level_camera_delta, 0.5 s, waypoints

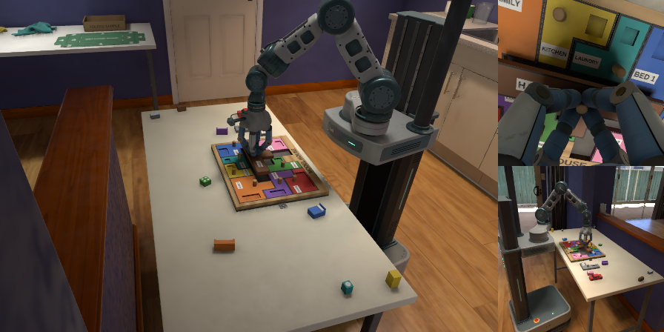R 37 654 1076, 0 100 0, 23 0 97, 7, tips 0 -12 157, 14 0 157, 0 14 157, -12 0 157. Base. Camera 729, 1 56 83, 100 -3 0

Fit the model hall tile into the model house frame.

R504519497500501500493t501519489i469500479m502468478r529500479 B500500500
